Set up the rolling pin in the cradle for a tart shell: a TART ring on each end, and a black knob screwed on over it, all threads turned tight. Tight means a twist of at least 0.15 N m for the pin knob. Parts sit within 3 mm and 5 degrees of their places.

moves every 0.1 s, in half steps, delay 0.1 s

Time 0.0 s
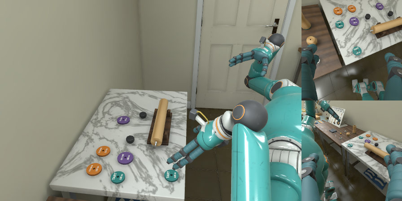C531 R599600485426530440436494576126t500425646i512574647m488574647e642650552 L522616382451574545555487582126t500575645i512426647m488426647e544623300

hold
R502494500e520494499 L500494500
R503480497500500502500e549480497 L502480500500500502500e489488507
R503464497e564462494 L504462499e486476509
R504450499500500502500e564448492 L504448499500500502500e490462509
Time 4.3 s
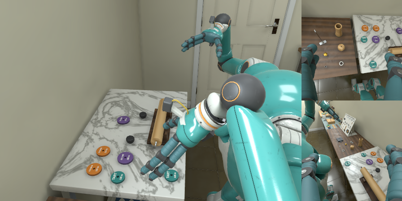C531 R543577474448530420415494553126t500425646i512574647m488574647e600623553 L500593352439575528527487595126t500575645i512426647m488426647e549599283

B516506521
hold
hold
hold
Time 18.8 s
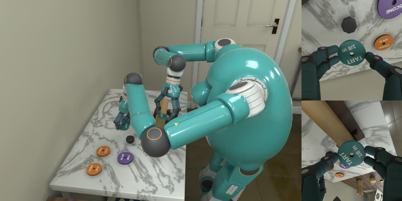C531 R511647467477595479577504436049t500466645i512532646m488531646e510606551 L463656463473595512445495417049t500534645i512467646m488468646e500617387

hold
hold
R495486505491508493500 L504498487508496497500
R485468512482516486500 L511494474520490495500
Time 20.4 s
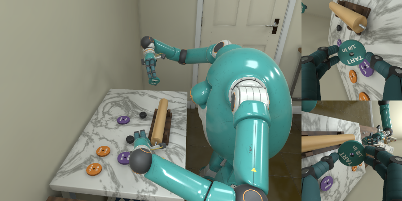C531 R499625514513550415476418448049t500466645i512532646m488531646e546627597 L488653422498547588525586455049t500534645i512467646m488468646e556630342

R525546597468524442500 L523514479547500443500
R528556589469526438500 L511514494543504442500
R529570579471528433500 L507516507534504439500
R529580567472530429500 L508518515525504434500
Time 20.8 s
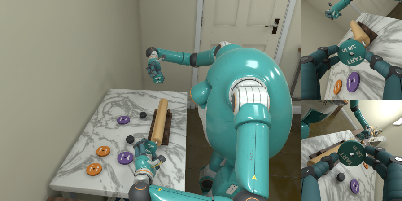C531 R505634534512523403434429475049t500466645i512532646m488531646e567635604 L493655419509513599562577484049t500534645i512467646m488468646e560641346

R529590551476528429500 L513526522510504428500
R527596537480526430500e571542488 L518532530500502425500e498504502
R528598527483524434500e566550477 L523536533492500424500e504500497
R527594519488522441500e559546474 L525538535490500429500e502496498
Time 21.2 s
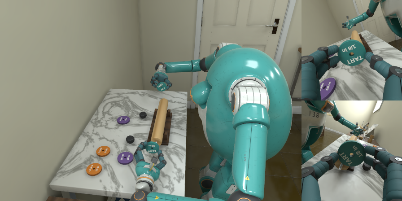C531 R511653544497503400404472502049t500466645i512532646m488531646e585643604 L496661424513500599593535488049t500534645i512467646m488468646e558644348

R519570509492514459500 L518528528493502448500e493486495
R513548506497508474500 L511522521495500466500e489482493
R506524503498504488500 L503512510498500484500e493486493
Le497494496
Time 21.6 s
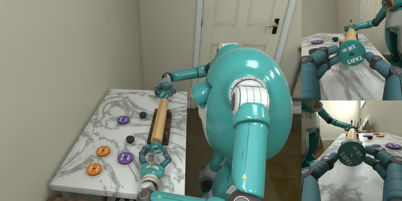C531 R515666547487500401401499513049t500466645i512532646m488531646e594650599 L500667429513500599599500487049t500534645i512467646m488468646e558642347

L500500500498500500500
hold
hold
R499502492 L498504502
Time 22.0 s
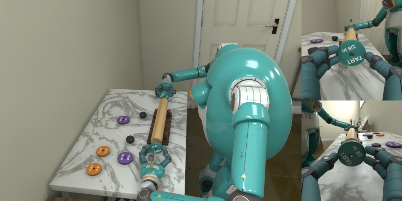C531 R515667547487500401401500513049t500466645i512532646m488531646e595650599 L500667429513500599599500487049t500534645i512467646m488468646e557641347

R500504486500502500500 L497504506
R499506478 L496506513
R500508472 L494508519
R498506472 L496508519
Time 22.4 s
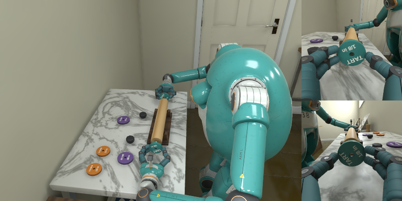C531 R515668543486500401401500514049t500466645i512532646m488531646e595651599 L499668431513500599599500487049t500534645i512467646m488468646e556642347

R497502478500502500500 L498502514e490500503
R498500482 L502500512e490494499
R500500484 L501500510e490492497
R499500490 L501500506e494496499
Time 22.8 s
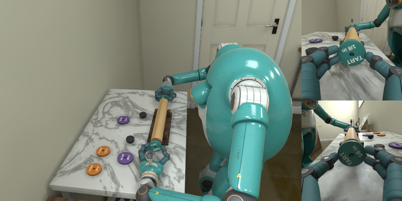C531 R515668538485500401401500515049t500466645i512532646m488531646e596653597 L499669435513500599599500487049t500534645i512467646m488468646e554642348

R499500494 L501500504e496498501
R499500496
hold
R500500500
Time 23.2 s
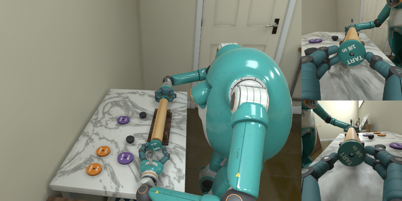C531 R515668537485500401401500515049t500466645i512532646m488531646e595653597 L499669435513501599599500487049t500534645i512467646m488468646e554641348

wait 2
R499500494 L501498506
R498500488 L502498512502502500500
R498500484 L502500516
R498500484 L502502516500500500500
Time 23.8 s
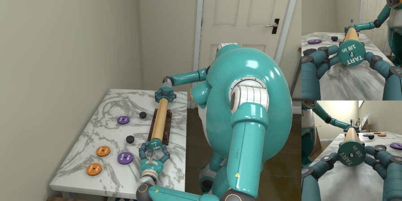C531 R514668535485500401401500515049t500466645i512532646m488531646e595654597 L499668437514500599599500486049t500534645i512467646m488468646e553642348

R498500486 L502500514
R499500490 L501500510
R499500494 L501500506
Rt500508499i500495499m500495499 Lt500492498i500506499m500504499
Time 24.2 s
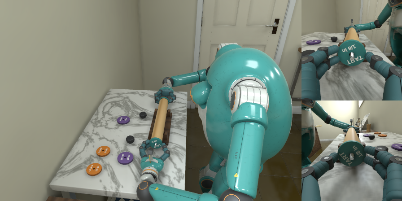C531 R514668533485500401401500515049t500466645i512532646m488531646e595654596 L499669440514500599599500486049t500534645i512467646m488468646e553643349

Rt500503500i500498500m500498500 Lt500497500i500502500m500502500
Rt500499500i500501500m500501500 Lt500501500i500499500m500499500
Rt500498500i500502500m500502500 Lt500502500i500498500m500498500
Rt500497500i500503500m500503500 Lt500503500i500497500m500497500
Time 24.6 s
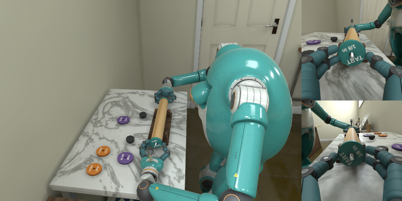C531 R514668533485500401401500515051t500464646i512533647m488532647e595654596 L499669440514500599599500486052t500536646i512466646m488467646e553643349

Rt500496500i500504500m500504500 Lt500503500i500496500m500496500
Rt500497500m500504500 Lt500503500i500497500m500497500
Rt500499500i500503500 Lt500501500m500497500
Rm500502500
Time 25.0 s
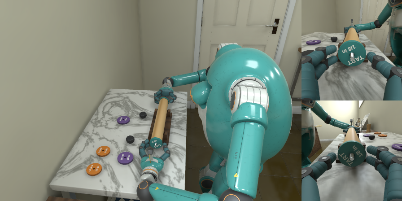C531 R514668532485500401401500515059t500461646i512537647m488536647e595654596 L499669440514500599599500486058t500539646i512463646m488464646e553643349

R500500502 L500500498
R501500504 L499500496
R501500508 L499500494
R502498512 L498500488
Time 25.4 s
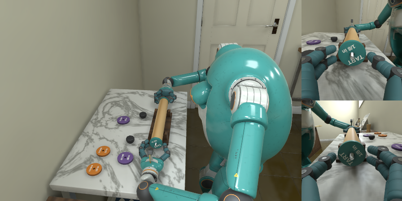C531 R514668533485500401401500515060t500461646i512538646m488537647e595654596 L499668439514500599599500486059t500539646i512463646m488463646e553643349

R503494526502500500500 L497496474
R501488536504500503500t500504500i500496500m500496500 L491492465497500504500t500496500i500504500m500504500
R492470531517498518500t500505500i500495500m500495500 L486480472489502520500t500495500i500505500m500505500
R478448515533496532500t500505500i500495500m500495500 L480468487479504537500t500495500i500505500
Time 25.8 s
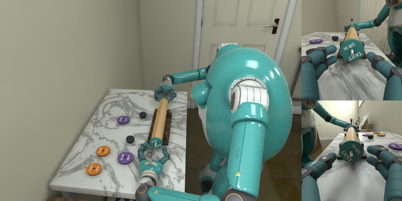C531 R514667539485502401401497515056t500463646i512536647m488536647e596652598 L498667434514503599599503486056t500537646i512464646m488464646e553640348

R463434495547492546500t500502500i500499500m500499500e461442540 L473462510467508555500t500498500i500501500m500501500
R455428478556486555500t500505499i500496499m500496499 L470460528461514568500t500494499i500504500m500504500
R453434468560478558500t500502500i500499500m500499500 L469462539459520572500t500498500i500501500m500501500e449442499
R455442464562472558500t500505499i500496500m500496500 L467466541457526572500t500495499i500504499m500504499e443446508
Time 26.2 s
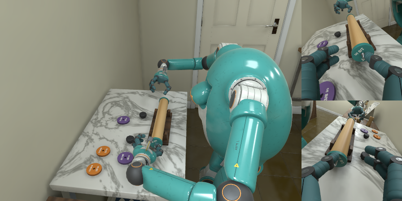C531 R506653537488533406409459498047t500468645i512532646m488532646e588641605 L492660436515533593588539472046t500532645i512468647m488468646e547629344

R457456463560468554500t500499500i500500501m500500501 L469474539456532566500t500501500i500500501m500500501e432454519
R461468463559462551500 L469480539456536562500i500499500
R462482461559456547500i500501500m500501500 L469486539455542558500i500499500m500499500
R464490460558450543500 L467490539455548555500
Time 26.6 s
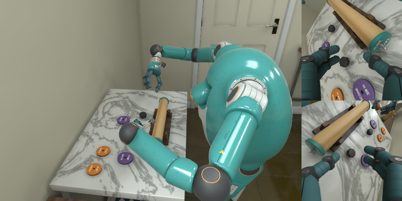C531 R497646530490567427437439452046t500468645i512532647m488531647e568628607 L485655444511567573550560438046t500531645i512469647m488468647e533619348

R466504458557446535500 L467500541454552551500
R468516456557442531500 L467506541454556547500
R470530454556438525500 L467512541453560539500
R473542453555434519500 L467516541452562533500
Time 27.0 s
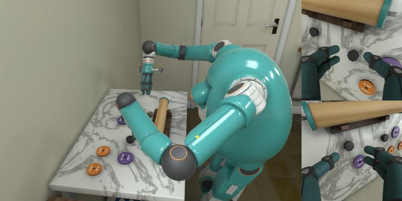C531 R490648521495590458482457411047t500467645i512532647m488531647e544620598 L478656452507591542499542409046t500532645i512469646m488469646e514614362

R476552455552436513500 L471522540453562527500
R480554456549438507500 L473524540454560520500
R485544466537454503500 L480520529465546513500
R491530477524470501500e468484456 L486512518479530507500
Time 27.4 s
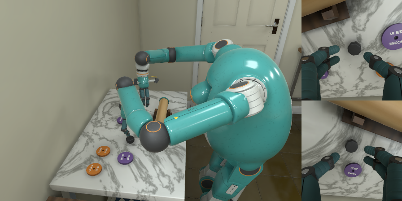C531 R485659513500600492529493405047t500467645i512532647m488531647e525617581 L471661460502600507453507412046t500532645i512469646m488468646e499610385

R497516490512486500500e485484480 L495506509490514503500
hold
L500502500
L500502500500500500500
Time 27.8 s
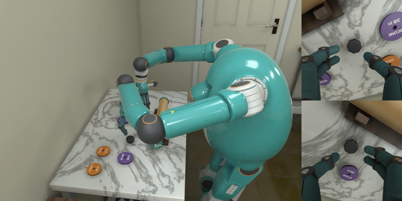C531 R484662511500600501538501407047t500467645i512532647m488531647e521614574 L470662461500600500445500417046t500532645i512469646m488468646e496609392

R500500500 L500502498
R500510500 L499510496
R500522502 L497522494
R498538502 L495536495
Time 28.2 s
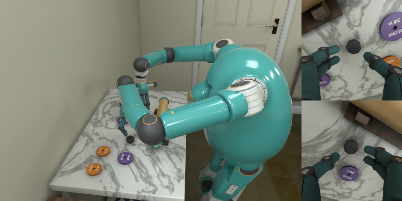C531 R484664511500600500537500407047t500467645i512532647m488531647e521615575 L470664461500600500444500417046t500532645i512469646m488468646e497609392

R496548503 L495544495
R496546503 L497542496
R498536502 L498534498
R500524500 L500522500
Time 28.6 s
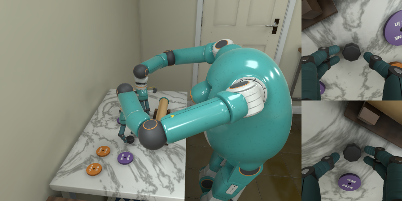C531 R483673512500600500537500407047t500467645i512532647m488531647e522619575 L469672460500600500444500417046t500532645i512469646m488468646e497613391

R500514500 L500512500
L500504500
hold
hold
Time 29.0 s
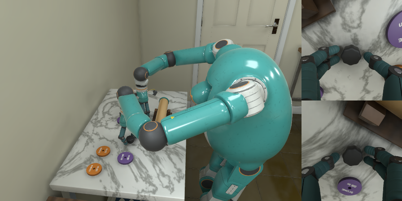C531 R484676512500600500537500407047t500467645i512532647m488531647e523621575 L469675459500600500444500417046t500532645i512469646m488468646e498615391

Rt500504500i500496500m500496500 Lt500496500i500504500m500504500
Rt500511500i500488500m500488500 Lt500489500i500512500m500511500
Rt500511500i500488500m500488500 Lt500489500m500511500
Rt500501500i500499500m500499500 Lt500499500i500501500m500500501
Rt500504499i500497499m500498499 Lt500497499i500502499m500501499
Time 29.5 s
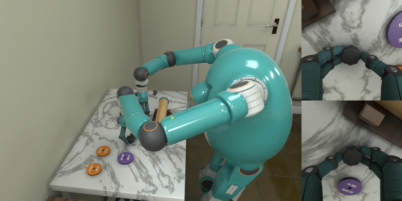C531 R484675512500600500538500407032t500474646i512524647m488523647e523621575 L469675459500600500444500417032t500525646i512476647m488475647e498615391

Rt500510497i500493498m500494498 Lt500491497i500505498m500505498
Rt500513496i500490497m500491497 Lt500487496i500509497m500509497
R500496500m500491497 L500496500
R500488500t500512496i500489497m500490497 L500490500i500510498m500510498
R500470502498502500500 L500474500502498500500
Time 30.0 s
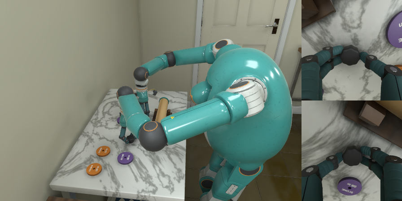C531 R484675512500600500537500407029t500477645i512524646m488522646e523621575 L469675459500600500444500417030t500523645i512476646m488476646e498615391

R503454504494506501500 L502458498504494499500
R506432515484520500500 L505440489514480496500t500488496
R512420529472538500500 L509430479527464490500
R518416540459554495500 L514432470538450483500
